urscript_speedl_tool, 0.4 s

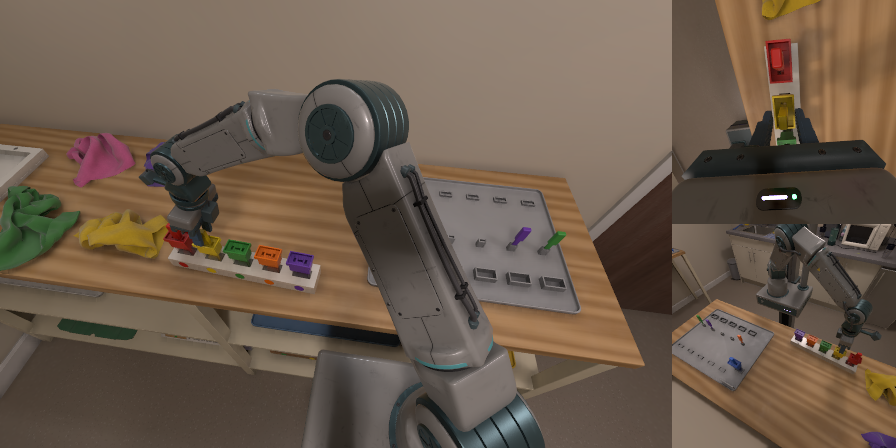R -304 583 421, -16 99 1, 21 3 98, 32. Base. Camera 1573, 0 79 61, 100 0 0

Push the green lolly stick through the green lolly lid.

speedl(in_tool([0.002, 0.000, -0.017, 0.00, 0.00, 0.00]), a=5)
rq_move(181)
set_base([0.000, 0.000, 0.000])
